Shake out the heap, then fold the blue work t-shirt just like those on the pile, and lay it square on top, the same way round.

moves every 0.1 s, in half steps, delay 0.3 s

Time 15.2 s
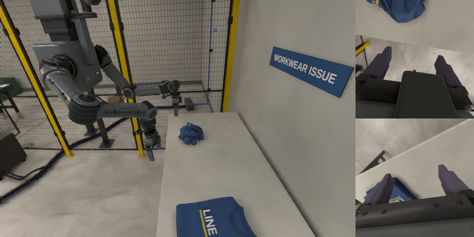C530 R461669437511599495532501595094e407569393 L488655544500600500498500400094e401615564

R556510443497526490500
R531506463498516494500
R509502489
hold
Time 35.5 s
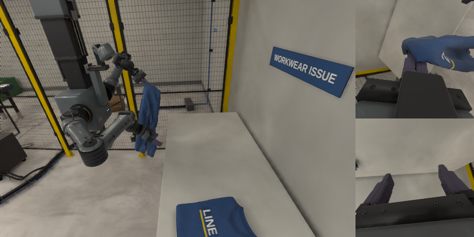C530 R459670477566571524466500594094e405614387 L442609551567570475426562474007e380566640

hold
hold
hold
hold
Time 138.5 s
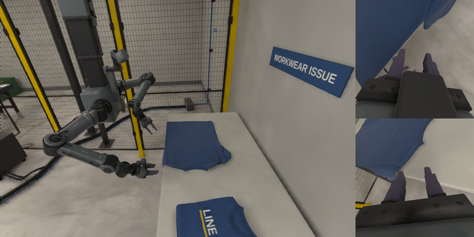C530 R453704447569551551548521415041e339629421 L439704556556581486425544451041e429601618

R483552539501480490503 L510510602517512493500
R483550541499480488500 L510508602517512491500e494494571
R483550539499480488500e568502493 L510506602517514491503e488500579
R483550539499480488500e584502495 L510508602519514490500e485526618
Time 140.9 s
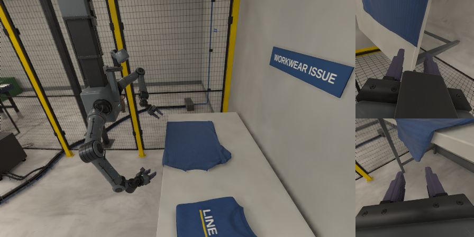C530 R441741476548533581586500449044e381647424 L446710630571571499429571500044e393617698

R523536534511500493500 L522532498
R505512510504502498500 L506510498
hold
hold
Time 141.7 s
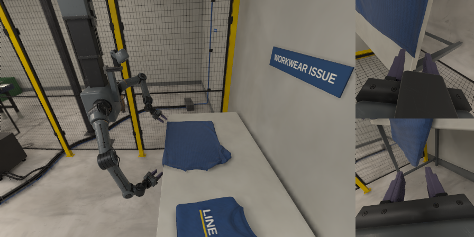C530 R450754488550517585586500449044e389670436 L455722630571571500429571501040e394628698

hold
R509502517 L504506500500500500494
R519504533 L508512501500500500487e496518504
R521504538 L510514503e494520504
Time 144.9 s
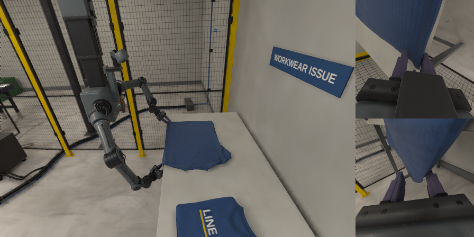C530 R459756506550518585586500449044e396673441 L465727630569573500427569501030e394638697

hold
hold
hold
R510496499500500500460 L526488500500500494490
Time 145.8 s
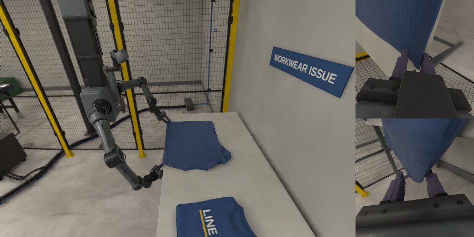C530 R460756506550518585586500449044e396672441 L465727630568573500427568501030e394638697

hold
hold
L528484500499500490473
hold
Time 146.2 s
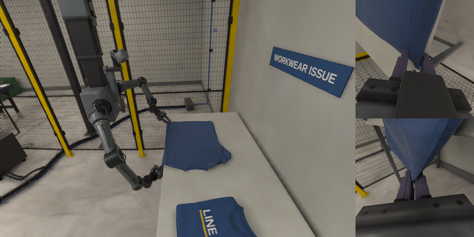C530 R460756506550518585586500449007e396673441 L465727630568573500427568501030e394638697

hold
hold
hold
R514496501
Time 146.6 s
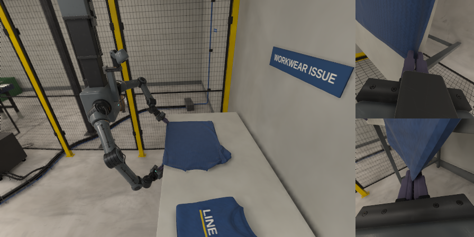C530 R459756506550518585586500449007e396673441 L463729630567574499426567500007e394639698

L542472499
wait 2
R516496501
R518494503
R520494502
hold
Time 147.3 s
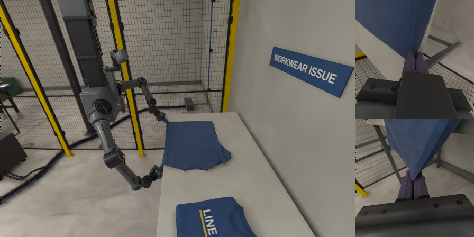C530 R459756506550518585586500449007e396672441 L463729630567574499426567500007e394639698

hold
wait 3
L538474499
L518482499
L498490500
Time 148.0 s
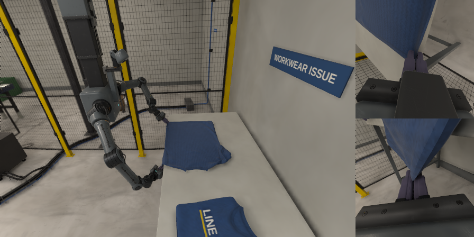C530 R460756506550518585586500449007e397672441 L463729630567574499426567500007e394639698

L482500501
L480494500
L488494501
hold
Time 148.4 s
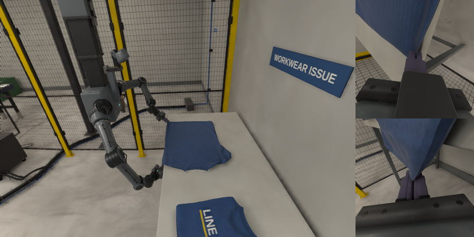C530 R463755506550517585586500449007e397672441 L463727630571571499429571500003e391639699

hold
hold
hold
R484496499503500514500
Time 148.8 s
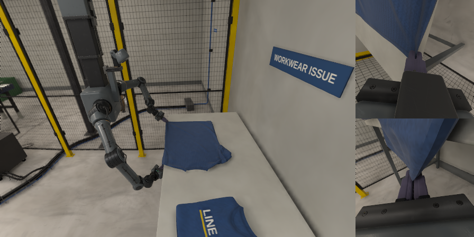C530 R462756506550517585586500449007e397673441 L461727630571570499430571501003e390639700

R470492500506500526500 L500498500
R464490501506500530500
R462490501506500530500
R464490501506500530500 L500500500
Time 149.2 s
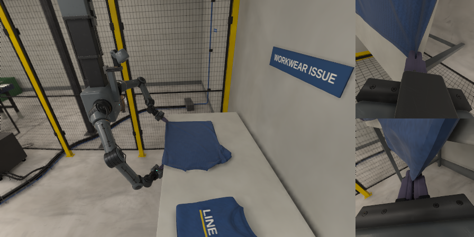C530 R458755506548520585586509449007e396669439 L461726630571570499430571501003e390639700

R466490501507500532500
R472486500505500532500
R476480500503502532500
R478476500503502534500
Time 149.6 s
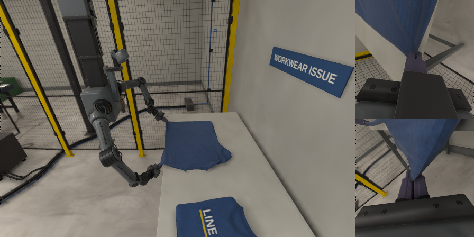C530 R450753506543527586580531450007e393661433 L461727630571570499430571501003e390639700

R478476500503502534500
R478476500503504534500
R476476502503504534500
R476476502503502532500
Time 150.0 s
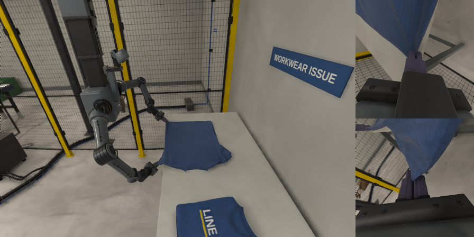C530 R445748506537536586569551449007e390652428 L461727630571570499430571501003e390639700

R478474500501502532500
R484472499501504532500
R492472499498506530500
R494472500498508530500 L498498500
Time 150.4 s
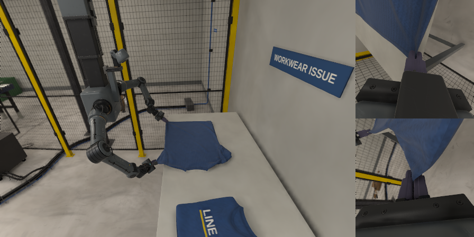C530 R440742506529544585552568448007e385645424 L461727630571570499430571501003e390639700

R492470501498508530500
R492470501498508530500
R492470499498508530500
R492470499499508532500 L498500500
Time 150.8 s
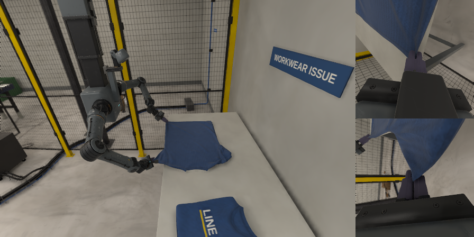C530 R438736506523551583532577444007e380639422 L461726630571570499430571501003e390639700

R492472501496508530500 L496500500
R480482502498504520500 L486500501500500498500
R468492501499502510500 L476498502500500496500
R462496501498502504500 L470500500500500496500
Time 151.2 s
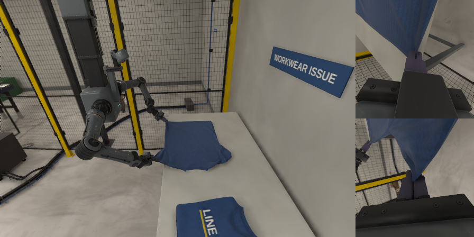C530 R436729506515557581509580441007e377636421 L461726630571570499430571501003e390639700

R462496501498500504500 L470500500500500494500e475516510
R464496499496500506500 L472498500500500494500e471522510
R464496501 L472498500500500494500e467526511
R462496501498502504500 L472498500500500494500e472530506
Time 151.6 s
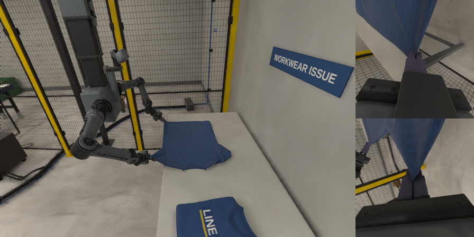C530 R428728506513559580504580440007e372633420 L455726630573568499432573500003e385641702

R464498501498502506500 L474498502502500494500e476528504
R480498500498500504500 L484498501
L496500500500500498500
hold
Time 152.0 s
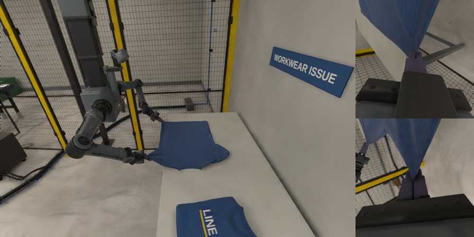C530 R420727506511561578500579438007e366631419 L448726630576565499435576501003e379647704

R500500500 L502500500
hold
hold
hold
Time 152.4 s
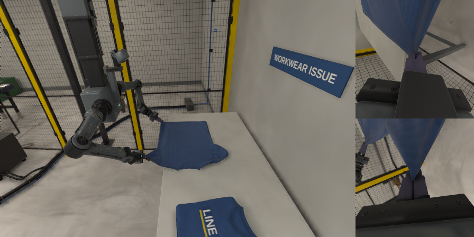C530 R420727506511561578500579438007e366631419 L448726630576565499435576501003e379647704

R496502500
R492502499
R490502499
R492502499
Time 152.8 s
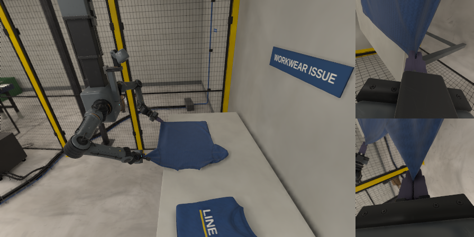C530 R419727506511561578500579438007e366631419 L448726630576565499435576501003e379647704

hold
R498500500
hold
hold
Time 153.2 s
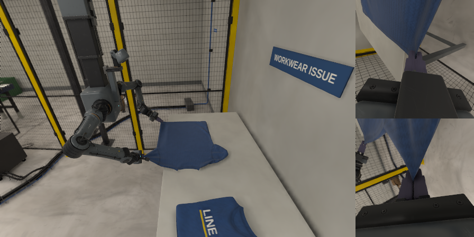C530 R418727506511561578500579438007e365631419 L448726630576565499435576501003e379647704

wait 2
R502476500501510510500e478496502 L502492494498500506500
R506450502502520520500e456492500 L502482496499500512500
R512444501502524524500e460488499 L504478498499502514500
R514448501502522524500 L504480502501500514500
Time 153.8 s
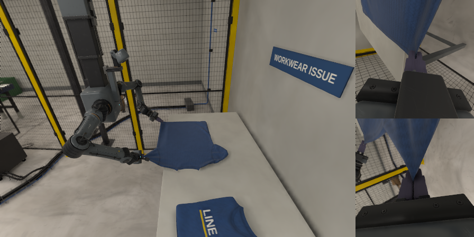C530 R418725506511562578496579439007e363630419 L448725630575566499434575500003e378646704

R522450500502522524500 L508480501501500514500
R528452498504522524500 L512480503501500516500
R532452497504522522500 L512482505501498516500
R536454499504522522500 L514484505501498516500
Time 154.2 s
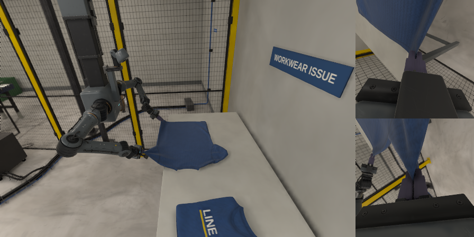C530 R421713506514563576471576442007e356628419 L449720629569573498427569500003e380641704

R542456501504522524500 L516484503501500516500
R546460500504524524500 L518484501501500514500
R550462500504524522500 L520484500501500514500
R554464498504522522500 L522486500501500516500
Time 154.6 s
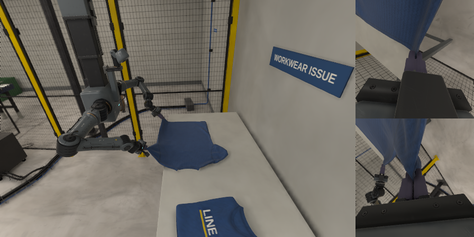C530 R429703506515564575448570451007e357628419 L453716630560580499420560500003e388637701

R558468497504522524500 L524488498501500516500
R560472499504524524500 L526488500501500514500
R562476499504524522500 L526490500501500514500
R564478499504524522500 L526492500501500514500
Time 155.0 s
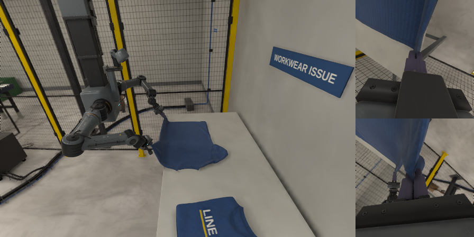C530 R441695506517565574429560464007e364629419 L458713630550586499414550501003e395633697

R568482498504524522500 L528494500501500514500
R570486498506524522500 L530494498499500514500
R570490498506524522500 L530494498499500514500
R570494498504524522500 L530498500501500514500
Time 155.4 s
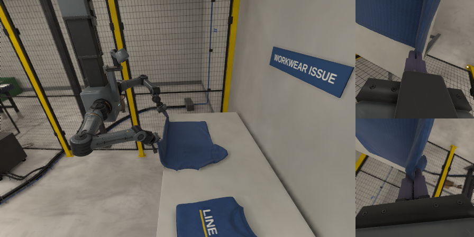C530 R456690506519566573414547480007e375629420 L464711630541591500409541501003e401631693

R570500498504524522500 L530500500501500514500
R572502498506524522500 L530500500501500514500
R570506498506524522500 L530502500501500514500
R568512496504524522500 L530504500499500512500
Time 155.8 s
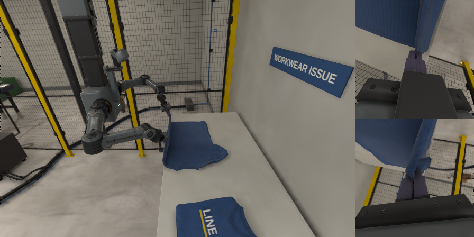C530 R471689505521567571405532498007e388630424 L470710630530595500405530501003e407630688

R566516497504524522500 L528506500499500512500
R566518499506524520500e552502526 L526508500501500514500e529470462
R564522499506524520500e548502528 L526510500501500514500e533464457
R562524497506524520500 L528508500501500514500e530476455
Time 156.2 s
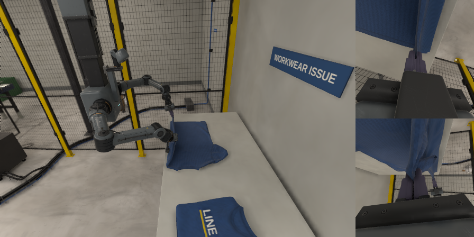C530 R487691505522568570403515517007e401631429 L477711630520598499402520501003e413629682

R556530497506524522500 L524512500501500514500e528484456
R554534498506524522500 L522514500501500514500e527486456
R552536498506526522500 L520516500501500514500e526498454
R548538498506526520500 L520516498501498514500e526506452
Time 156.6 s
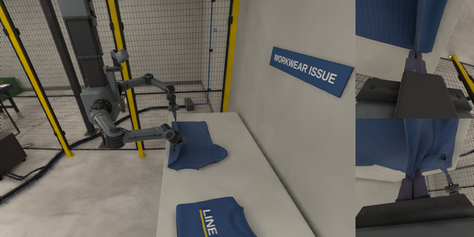C530 R501697505524568569406498535007e411633437 L483713630510600500400510501003e420623672

R542540499506524520500 L518518499499500514500e524506450
R536544499506524520500 L514520501501500514500e524504444
R532546499506524520500 L512518501501500514500e521512440
R528548498508526519500 L512520499501500514500e523516438
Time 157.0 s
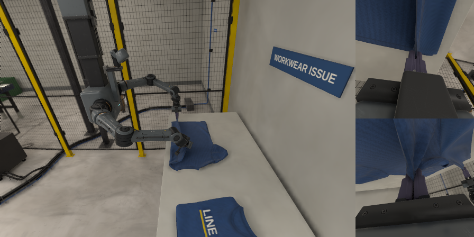C530 R511706505525569567416481551007e420637445 L487717630498600500400498501003e426623661

R524550498508526519500 L510522501501500514500
R518552499506524522500 L506522502501500514500
R512550499506524522500 L500526502501500514500
R506548500507524517500 L504520500501500512500
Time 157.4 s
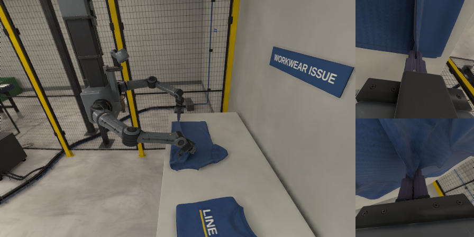C530 R518716505528570566432466564007e425643452 L490722630488599500401488500003e431627647

R502530498505514510500 L504508496
R500510498500504504500
L502498502500500500500
hold
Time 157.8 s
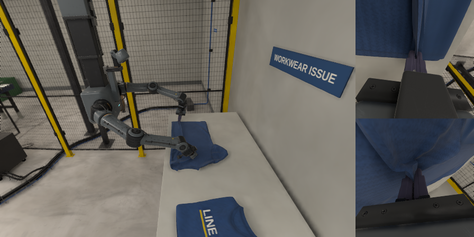C530 R520726505529570565447455572007e427649457 L491725630479598500402479501003e433635631

R498502500500500500500
L498502500
hold
hold
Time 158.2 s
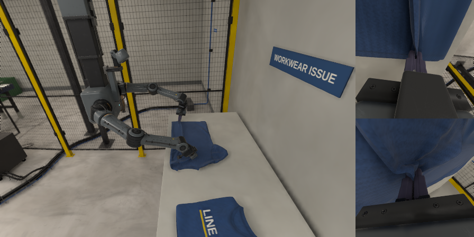C530 R520726505528571565448455572007e428648457 L491725630479598500402479501003e433635631

R488504501 L500502500e500492504
R478504500
R482504499 L498502500
hold
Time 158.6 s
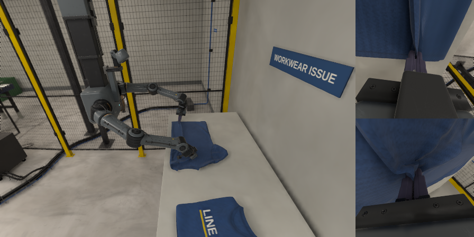C530 R519726505528571565447455572007e427649456 L491725630479598500402479501003e433634631

hold
L498500502
hold
hold
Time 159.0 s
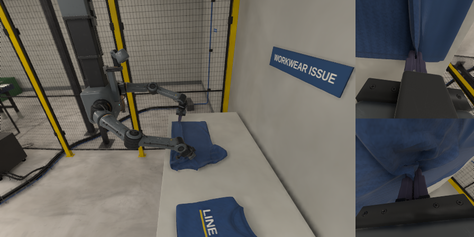C530 R517726505529571565447455572007e425649454 L491726630479598500402479501003e433634632

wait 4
L496500502
hold
hold
hold
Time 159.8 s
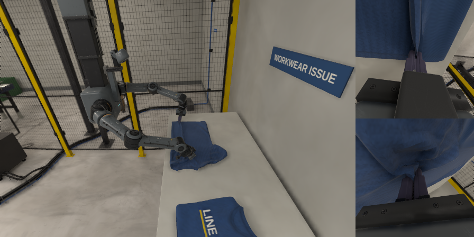C530 R517726505529571565447455572007e425649454 L491726630479598500402479501003e433634632

R498504500500500500517 L500502500500500500513
hold
L498500500
hold
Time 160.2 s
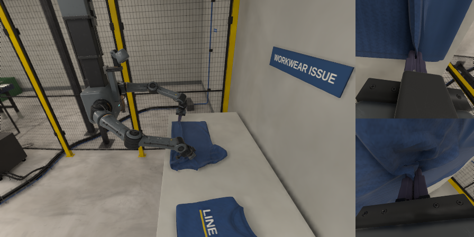C530 R517726505529570565447455572007e425649454 L491726630480598501402480501003e433634632

hold
hold
hold
hold
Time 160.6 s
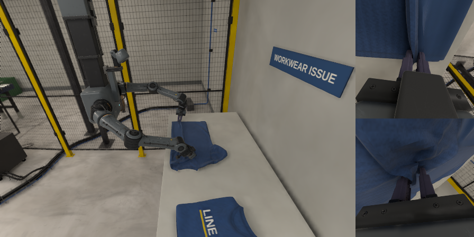C530 R517725505529570565447455572022e425649453 L491726630480598501402480501016e433634633

R493504489 L508500499500500496500
R490496479 L518500499499500492500
R490488475 L522500500499500490500
R492482477 L522500500499500488500
R494480478 L524498498499500488500
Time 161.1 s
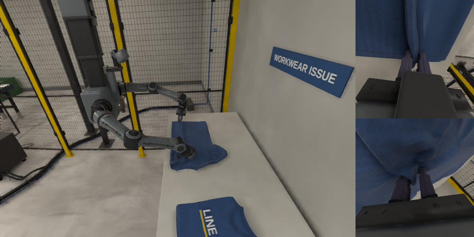C530 R516725503529570565447455572024e424648452 L493726630482598500402482501016e433634633

R494482480 L524498500501500488500
R492482477 L524500498501500488500
R492482479 L522500498499500490500
R497490486 L514500501500500494500
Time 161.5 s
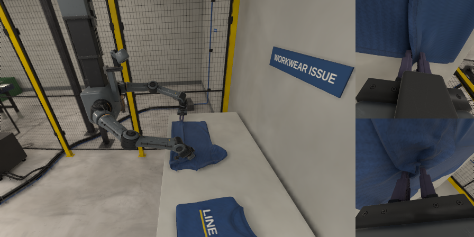C530 R515721498529571565447455572024e422646448 L498725630491600500400491501016e433632637

R500496498
hold
L500500500
hold
